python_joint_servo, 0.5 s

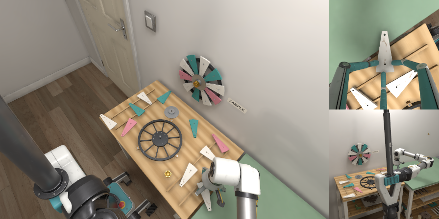R joints 109 81 -88 116 -86 97 102, 451 -352 32, 0 0 -100, -39 92 0, 36, tips 0 -23 197, 22 17 198, -20 9 197. Torso joints 183. Camera 223 -313 867, 40 39 -83, 71 -71 1
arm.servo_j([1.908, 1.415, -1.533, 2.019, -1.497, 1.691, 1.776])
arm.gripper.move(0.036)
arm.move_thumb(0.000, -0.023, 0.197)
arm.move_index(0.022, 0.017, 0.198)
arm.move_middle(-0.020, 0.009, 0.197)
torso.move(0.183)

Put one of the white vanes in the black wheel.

arm.servo_j([1.971, 1.123, -1.559, 2.163, -1.419, 1.668, 1.687])
arm.gripper.move(0.022)
arm.move_thumb(0.000, 0.009, 0.184)
arm.move_index(-0.022, -0.012, 0.176)
arm.move_middle(0.021, -0.013, 0.176)
